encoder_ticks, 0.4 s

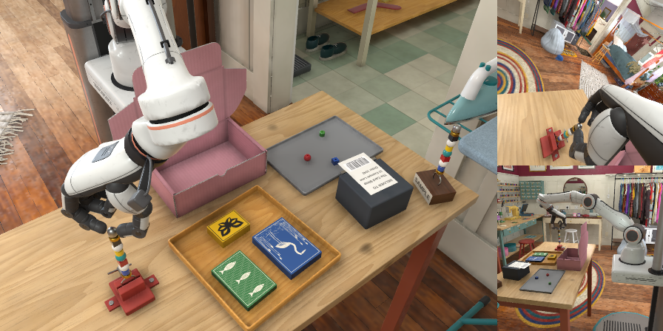R joints 17 52 43 -80 132 71, 655 -320 183, 0 -1 -100, -75 -66 1, 7, tips 25 45 154, 26 85 157, 9 63 108, -14 58 96, -31 56 86. Torso joints 479. Base. Camera 1176 -416 782, -59 43 -68, 58 81 0
2247,2635,2539,1133,3544,2851,7,25,45,154,26,85,157,9,63,108,-14,58,96,-31,56,86,479,0,0,2048

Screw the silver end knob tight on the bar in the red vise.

2247,2634,2540,1134,3543,2852,0,11,55,153,37,76,156,9,62,107,-14,58,96,-31,57,86,480,0,0,2048
